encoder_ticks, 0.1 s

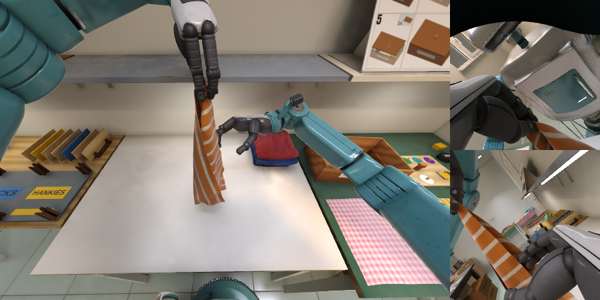R joints 66 27 -52 80 136 -75 11, 428 -12 1079, -86 50 -14, 50 87 0, 44, tips 15 17 124, 21 76 125, 4 76 125. L joints 122 9 -89 54 -18 115 92, 404 36 1225, -24 -10 -97, 89 38 -26, 0, tips 15 -43 124, 22 -50 126, 5 -48 125. Torso joints 281. Base. Head 0 46. Camera 159 0 1337, 70 0 -72, 0 -100 0
2795,2352,1452,2960,3598,1192,2171,44,15,17,124,21,76,125,4,76,125,3432,2149,1032,2661,1842,3356,3095,0,15,-43,124,22,-50,126,5,-48,125,281,0,0,2048,2048,2569

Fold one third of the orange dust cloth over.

2779,2365,1453,3005,3593,1215,2185,44,15,18,124,21,77,125,4,77,125,3432,2150,1032,2665,1842,3355,3095,0,19,-72,108,18,-28,115,5,-37,119,281,0,0,2048,2048,2567
